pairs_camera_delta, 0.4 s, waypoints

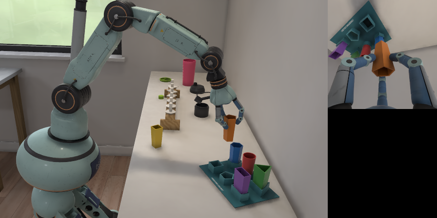R 244 49 1169, 31 88 36, 65 -47 59, 37, tips 0 -26 146, 23 13 146, -23 13 146. Base. Camera 673, 3 -93 -38

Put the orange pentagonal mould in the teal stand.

position x=-15 y=+39 z=-106 rotation rx=-0.7 ry=+1.4 rz=+2.9 grip=-15 thumb thumb_x=+0 thumb_y=+11 thumb_z=-4 index index_x=-16 index_y=-8 index_z=-7 middle middle_x=+15 middle_y=-8 middle_z=-7 | base forward=+0 left=+0 turn_left=+0.0
